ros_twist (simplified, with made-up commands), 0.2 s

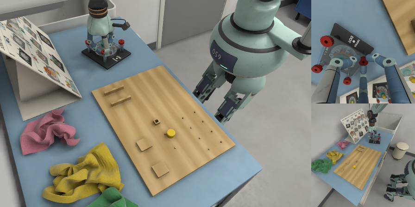R 509 -199 66, 0 0 -100, 93 38 0, 17, tips 0 -16 146, 16 7 145, -14 9 146. Base. Camera 739 479 606, -38 -52 -77, -85 53 6

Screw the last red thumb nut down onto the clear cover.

twist: {linear: {x: 0.002, y: -0.003, z: 0.000}, angular: {x: 0.00, y: 0.00, z: -0.64}}
gripper: {position: 0.002}
thumb: {thumb_x: 0.000, thumb_y: 0.000, thumb_z: 0.000}
index: {index_x: 0.000, index_y: 0.009, index_z: 0.000}
middle: {middle_x: 0.000, middle_y: 0.000, middle_z: 0.000}
cmd_vel: {linear: {x: 0.000, y: 0.000}, angular: {z: 0.00}}
